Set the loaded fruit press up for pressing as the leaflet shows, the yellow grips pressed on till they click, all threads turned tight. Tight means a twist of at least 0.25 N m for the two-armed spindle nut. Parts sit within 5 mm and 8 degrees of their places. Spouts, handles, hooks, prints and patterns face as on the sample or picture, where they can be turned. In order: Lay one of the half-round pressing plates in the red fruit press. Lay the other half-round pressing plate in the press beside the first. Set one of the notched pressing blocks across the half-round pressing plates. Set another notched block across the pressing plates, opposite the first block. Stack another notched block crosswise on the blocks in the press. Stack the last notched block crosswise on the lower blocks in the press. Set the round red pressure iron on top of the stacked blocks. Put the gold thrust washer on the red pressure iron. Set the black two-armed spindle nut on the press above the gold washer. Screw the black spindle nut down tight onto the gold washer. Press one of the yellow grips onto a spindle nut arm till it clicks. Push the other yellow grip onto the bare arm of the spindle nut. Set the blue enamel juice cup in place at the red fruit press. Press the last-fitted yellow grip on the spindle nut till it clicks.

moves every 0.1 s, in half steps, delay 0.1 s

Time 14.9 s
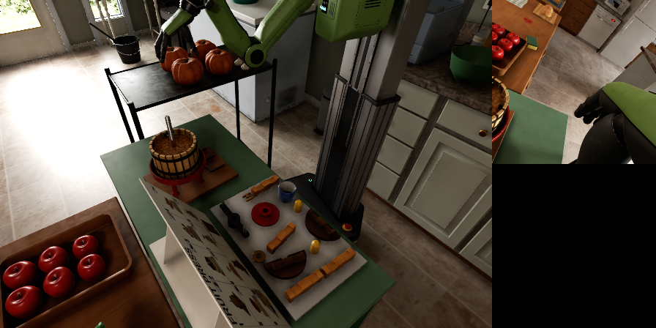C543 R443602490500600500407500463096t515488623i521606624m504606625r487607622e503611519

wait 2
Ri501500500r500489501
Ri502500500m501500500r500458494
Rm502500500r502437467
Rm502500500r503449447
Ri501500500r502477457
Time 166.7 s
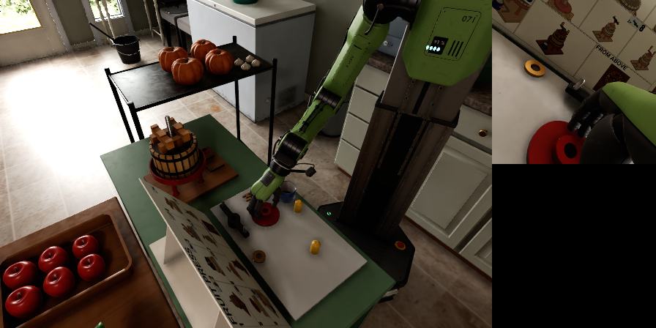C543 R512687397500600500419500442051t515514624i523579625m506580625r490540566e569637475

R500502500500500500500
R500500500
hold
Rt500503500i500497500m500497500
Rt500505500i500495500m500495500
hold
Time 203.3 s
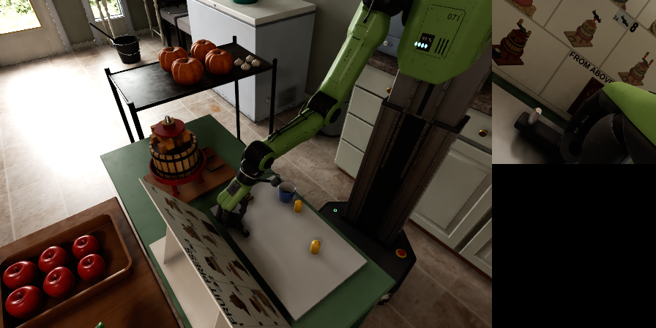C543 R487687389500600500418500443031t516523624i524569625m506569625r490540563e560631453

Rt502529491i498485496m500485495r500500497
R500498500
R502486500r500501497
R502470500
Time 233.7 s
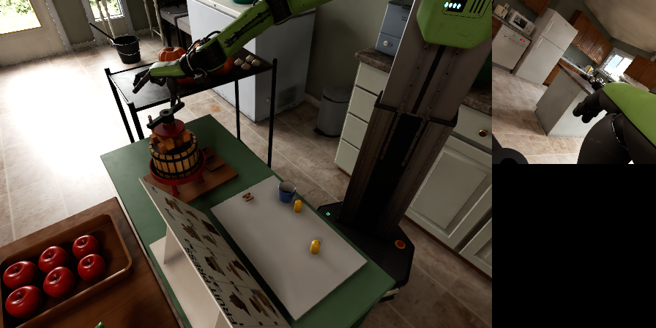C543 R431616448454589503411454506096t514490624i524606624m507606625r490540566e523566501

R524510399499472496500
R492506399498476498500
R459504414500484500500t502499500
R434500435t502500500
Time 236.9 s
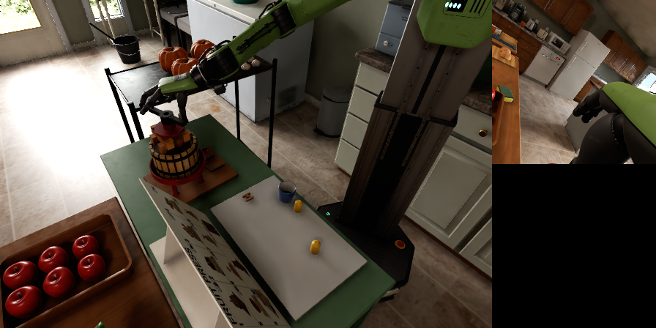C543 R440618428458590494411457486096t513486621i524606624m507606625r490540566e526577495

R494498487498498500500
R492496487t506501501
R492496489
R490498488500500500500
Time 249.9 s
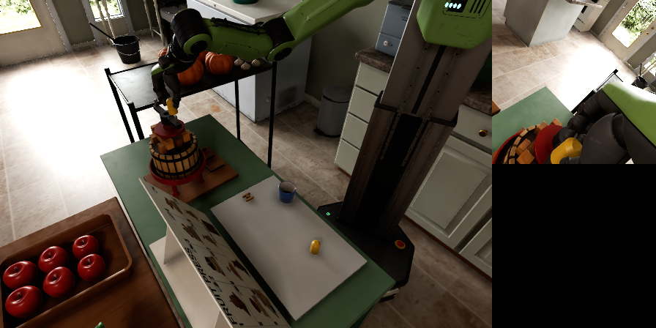C543 R448605424500600500422500563017t515530624i524562625m506562625r490543556e519578458

hold
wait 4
R504500501
hold
hold
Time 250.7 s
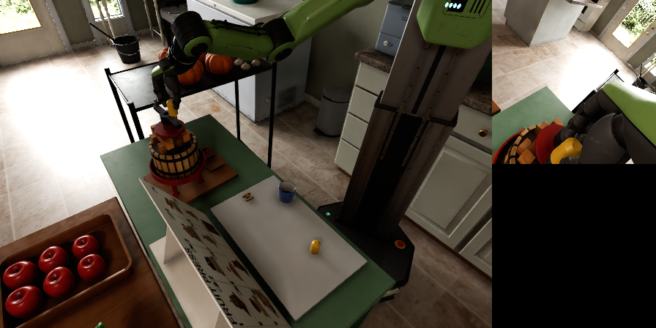C543 R448606424500600500422500563017t515530624i524562625m506562625r490543556e519579458

hold
R502500500500498500500
R502504500502498500500
R502508502
R502510502
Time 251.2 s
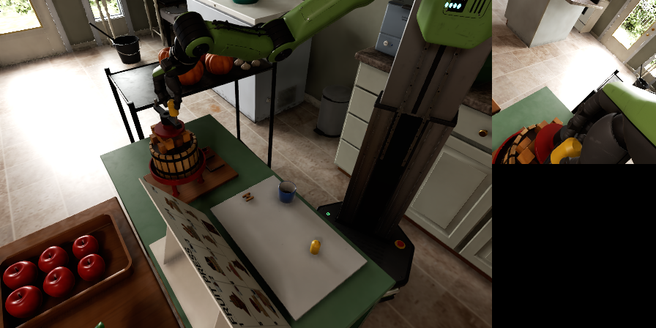C543 R448606424500600501422500562017t515530624i524562625m506562625r490543556e519579458

R502512500
R500512498
R500512498500498500500
R500510500
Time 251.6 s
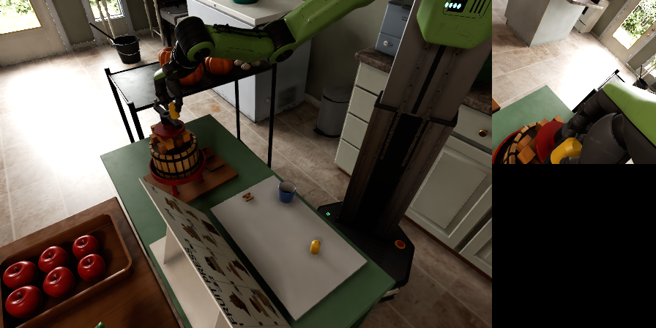C543 R449609424500600501421500562017t515530624i524562625m506562625r490543556e520580459

R500512500
R500512500t503517495i498492497
R502512500
R502512500
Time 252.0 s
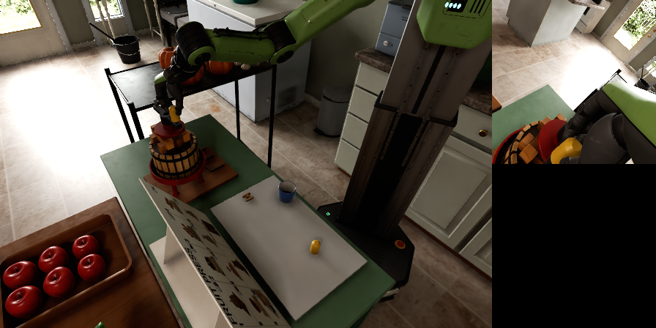C543 R448611424500600501421499561017t515530624i524562625m506562625r490543556e520581459

R500510498500498500500
R500510498
hold
R500504500
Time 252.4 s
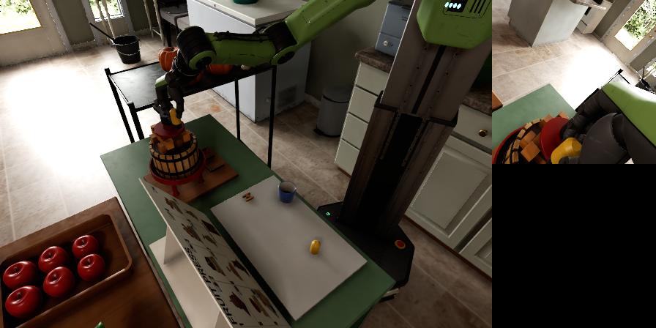C543 R449613424500600501420499561017t516530624i524562625m506562625r490543556e521582459

hold
hold
R500506498t501522492i498489496m499489495r500500501
R500512498t504537482i497481492m499481490
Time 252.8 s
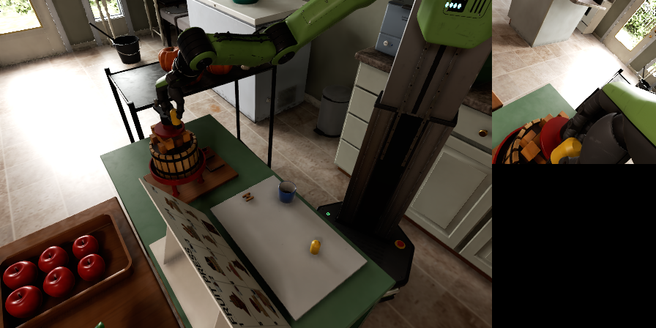C543 R449614424500600501420499561017t516530624i523562625m506562625r490543556e521582459

R500516498500498498500t506548472i496475488m499476486
R498520498m499475486
R498524498500498498500
R496526497500498500500t507546472i493478490r500500499
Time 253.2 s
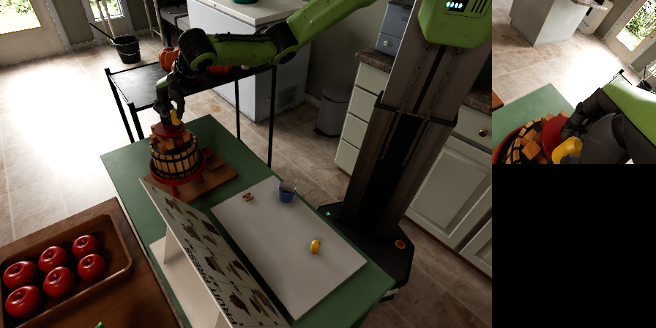C543 R449614424500600501420499560014t515532624i527559624m505562625r490543556e521582459

R496530499m500474485
R496534499500498498500t508546471i492481491m500475486
Ri490485493
hold
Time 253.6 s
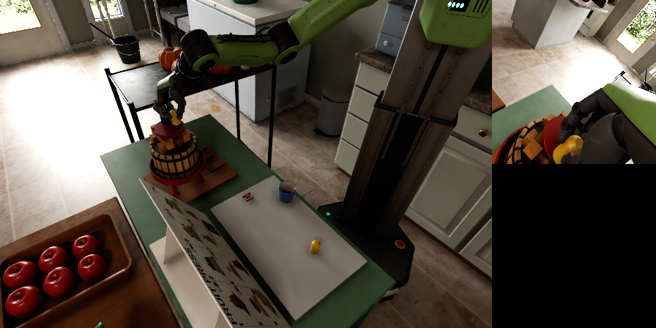C543 R449615424499600501419498559011t515534623i530555623m505563625r490543556e522582459

hold
Rt509543473i494479490
hold
R497522508
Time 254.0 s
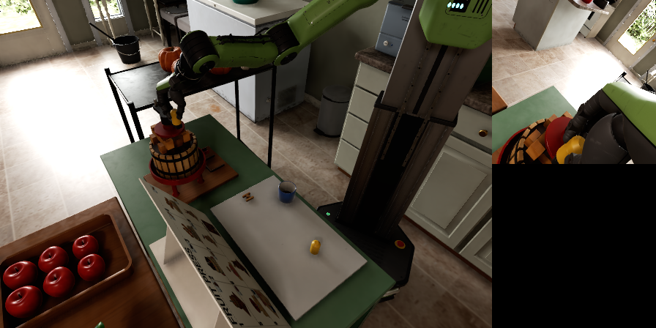C543 R449615423498600500419498558013t511535622i523560624m504566625r490543556e522582459

R497512508503504494500
R497502508
R499494508500504498500
R498494510
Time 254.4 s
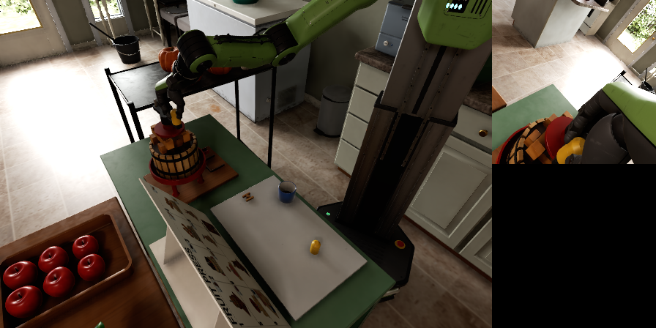C543 R448615423500600501419499559013t510534622i522559624m504566626r490543556e521582459

R498494510500502500500
hold
R501494508
hold
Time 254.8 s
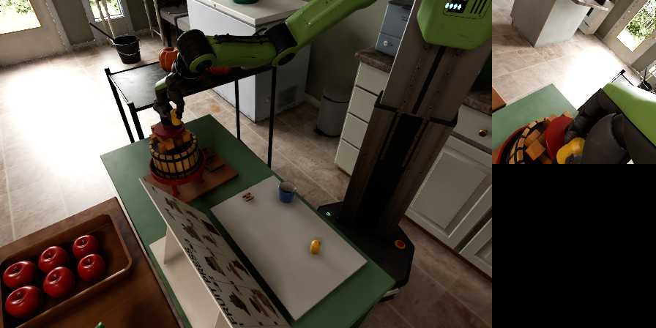C543 R448614423500600501420500560013t510534622i522559624m504566626r490543556e521582459

hold
R501498504500500500500
hold
hold
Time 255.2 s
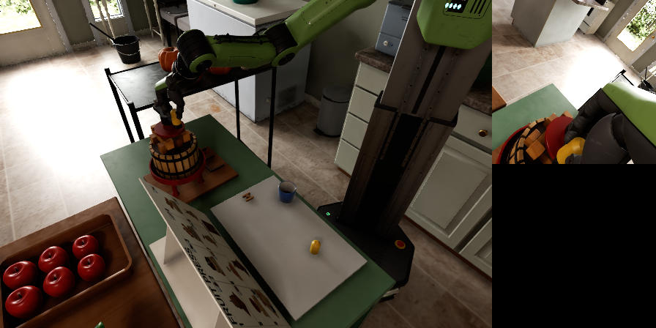C543 R448614423500600501420500559013t510534622i522560624m504566626r490543556e521582459

hold
Rt508531485i499485494m501480491
Rt502508498i500496499m501495499
Rt500499500i500501500m500501500
Rt500498500i499503500m500502500
